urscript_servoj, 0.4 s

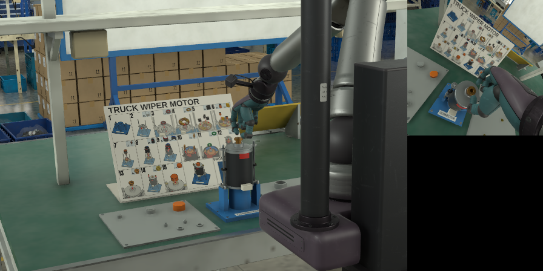R joints 46 29 52 110 -48 17 39, 563 11 204, 1 12 -99, 100 0 1, 17, tips 17 25 107, 17 69 108, 7 44 74, -10 40 65, -22 38 59. Torso joints 695. Base. Camera -1074 771 662, 90 -36 -24, -38 -93 -3
servoj([0.8026, 0.5013, 0.8991, 1.9251, -0.8430, 0.3020, 0.6750])
rq_move(211)
set_thumb([0.017, 0.025, 0.107])
set_index([0.017, 0.069, 0.108])
set_middle([0.007, 0.044, 0.074])
set_ring([-0.010, 0.040, 0.065])
set_little([-0.022, 0.038, 0.059])
set_torso([0.695])
set_base([0.000, 0.000, 0.0000])

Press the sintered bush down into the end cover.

servoj([0.6067, 0.4250, 0.7303, 1.9296, -0.9629, 0.3330, 0.8184])
rq_move(209)
set_ring([-0.010, 0.040, 0.066])
set_little([-0.021, 0.039, 0.059])
